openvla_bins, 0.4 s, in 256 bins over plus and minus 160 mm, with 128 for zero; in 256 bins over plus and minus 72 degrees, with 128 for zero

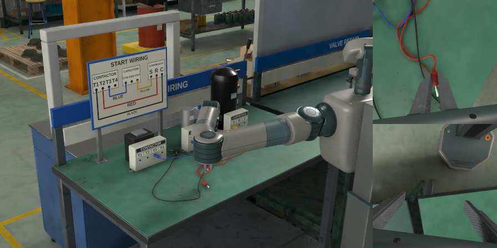R 818 -107 2382, 0 93 38, -91 16 -39, 128. L 97 180 2157, -1 93 37, 94 14 -33, 14. Base. Camera 1066, 0 -92 -38

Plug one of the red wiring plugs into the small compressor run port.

128 128 128 128 128 128 255 169 99 191 128 171 146 0 128 128 128
